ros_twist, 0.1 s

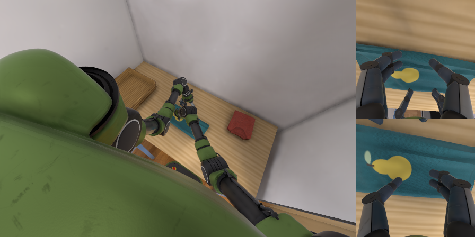R 471 241 72, 26 -4 -97, 17 -98 9, 55, tips 0 -37 145, 12 35 146, -12 36 147. L 582 274 75, 0 0 -100, 2 -100 0, 55, tips 0 37 145, 12 -36 147, -12 -35 147. Base. Camera 87 37 918, 38 25 -89, 55 -84 0

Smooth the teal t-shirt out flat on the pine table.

right_twist: {linear: {x: -0.090, y: 0.039, z: -0.018}, angular: {x: 0.18, y: 0.46, z: -0.47}}
right_gripper: {position: 0.055}
right_thumb: {thumb_x: 0.000, thumb_y: 0.000, thumb_z: 0.000}
right_index: {index_x: 0.000, index_y: 0.000, index_z: 0.000}
right_middle: {middle_x: 0.000, middle_y: 0.000, middle_z: 0.000}
left_twist: {linear: {x: -0.005, y: -0.008, z: -0.011}, angular: {x: 0.05, y: 0.04, z: -0.13}}
left_gripper: {position: 0.055}
left_thumb: {thumb_x: 0.000, thumb_y: 0.000, thumb_z: 0.000}
left_index: {index_x: 0.000, index_y: 0.000, index_z: 0.000}
left_middle: {middle_x: 0.000, middle_y: 0.000, middle_z: 0.000}
cmd_vel: {linear: {x: 0.000, y: 0.000}, angular: {z: 0.00}}
